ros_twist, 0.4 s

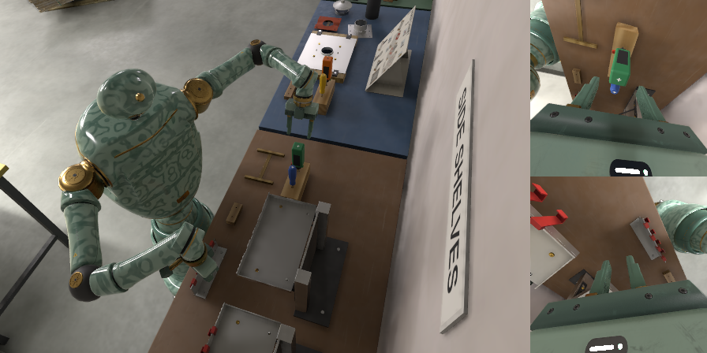R 496 -185 268, 0 0 -100, -100 5 0, 28. L 389 421 275, 10 -29 -95, 94 34 -1, 66. Base. Camera 953 -345 1273, -43 43 -80, 77 63 -7

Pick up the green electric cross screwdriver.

right_twist: {linear: {x: 0.000, y: 0.000, z: 0.000}, angular: {x: 0.00, y: 0.00, z: 0.00}}
right_gripper: {position: 0.028}
left_twist: {linear: {x: 0.004, y: 0.001, z: -0.057}, angular: {x: 0.00, y: 0.00, z: 0.00}}
left_gripper: {position: 0.066}
cmd_vel: {linear: {x: 0.000, y: 0.000}, angular: {z: 0.000}}
